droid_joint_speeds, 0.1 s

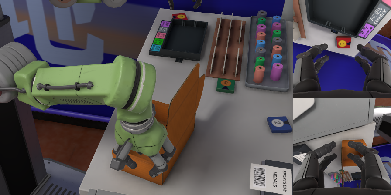R joints 7 4 82 27 131 154 -64, 552 -194 173, -1 26 -97, -100 3 2, 29, tips 18 -23 147, 18 22 147, -18 23 147, -18 -23 147. L joints 56 3 59 47 25 -124 14, 309 665 85, -17 30 -94, -86 -51 -1, 73, tips 18 45 146, 18 -44 146, -18 -45 147, -18 45 146. Torso joints 684. Base. Camera 795 -706 805, -33 70 -63, 91 42 -1

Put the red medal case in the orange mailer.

[0.01, 0.00, 0.00, 0.00, 0.00, 0.00, -0.01, 0.77, 0.000, 0.000, 0.000, 0.000, 0.000, 0.000, 0.000, 0.000, 0.000, 0.000, 0.000, 0.000, 0.12, 0.30, -0.27, -0.22, -0.13, 0.22, -0.10, 0.42, 0.000, 0.000, 0.000, 0.000, 0.000, 0.000, 0.000, 0.000, 0.000, 0.000, 0.000, 0.000, 0.000, 0.000, 0.000, 0.00]
